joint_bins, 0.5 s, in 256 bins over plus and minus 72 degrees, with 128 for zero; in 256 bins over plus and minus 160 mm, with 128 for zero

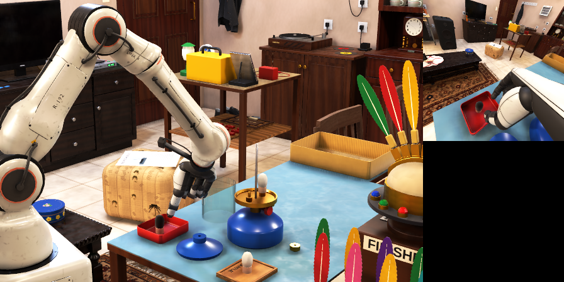R joints 2 30 111 46 56 -106, 556 160 865, -29 24 -93, 65 76 -1, 20, tips 21 37 177, 22 96 178, 9 59 102, -14 58 89, -30 56 83. Torso joints 521. Camera -313 -1223 1549, 56 77 -29, 81 -59 0

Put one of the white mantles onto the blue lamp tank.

148 120 134 127 129 129 37 128 128 128 128 128 128 127 130 130 128 127 132 128 128 129 128
